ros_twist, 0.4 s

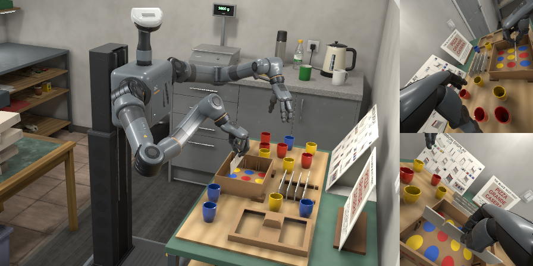R 496 -89 136, 8 0 -100, 100 -2 8, 0, tips 16 40 122, 24 53 125, 6 53 124, -13 42 57. L 596 206 212, -1 0 -100, -70 72 1, 96, tips 17 13 122, 29 -106 123, 6 -107 125, -13 -40 67. Base. Camera 825 -1721 878, -27 89 -37, 95 31 5

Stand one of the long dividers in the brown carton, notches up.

right_twist: {linear: {x: 0.008, y: 0.000, z: -0.012}, angular: {x: -0.03, y: 0.13, z: 0.04}}
right_gripper: {position: 0.000}
right_thumb: {thumb_x: 0.000, thumb_y: 0.000, thumb_z: 0.000}
right_index: {index_x: 0.000, index_y: 0.000, index_z: 0.000}
right_middle: {middle_x: 0.000, middle_y: 0.000, middle_z: 0.000}
right_ring: {ring_x: 0.000, ring_y: 0.000, ring_z: 0.000}
left_twist: {linear: {x: 0.000, y: 0.000, z: 0.000}, angular: {x: 0.00, y: 0.00, z: 0.00}}
left_gripper: {position: 0.096}
left_thumb: {thumb_x: 0.000, thumb_y: 0.000, thumb_z: 0.000}
left_index: {index_x: 0.000, index_y: 0.000, index_z: 0.000}
left_middle: {middle_x: 0.000, middle_y: 0.000, middle_z: 0.000}
left_ring: {ring_x: 0.000, ring_y: 0.000, ring_z: 0.000}
cmd_vel: {linear: {x: 0.000, y: 0.000}, angular: {z: 0.000}}
